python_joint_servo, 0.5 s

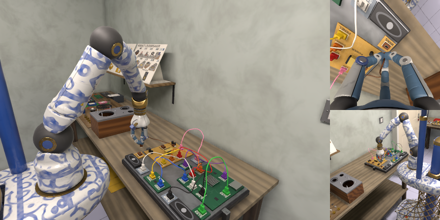R joints 27 28 50 121 -31 44 -56, 428 99 129, 0 0 -100, -15 99 0, 0, tips 0 -10 147, 7 2 147, -6 4 146. Torso joints 564. Base. Camera 17 -637 588, 57 75 -33, 80 -60 2
arm.servo_j([0.476, 0.493, 0.880, 2.114, -0.547, 0.771, -0.969])
arm.gripper.move(0.000)
arm.move_thumb(0.000, -0.010, 0.147)
arm.move_index(0.007, 0.002, 0.147)
arm.move_middle(-0.006, 0.004, 0.146)
torso.move(0.564)
base.move(0.000, 0.000, 0.000)

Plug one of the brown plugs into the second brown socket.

arm.servo_j([0.200, 0.520, 0.696, 2.034, -0.574, 0.899, -0.498])
arm.move_thumb(0.000, -0.003, 0.145)
arm.move_index(0.002, 0.000, 0.144)
arm.move_middle(-0.001, 0.000, 0.143)
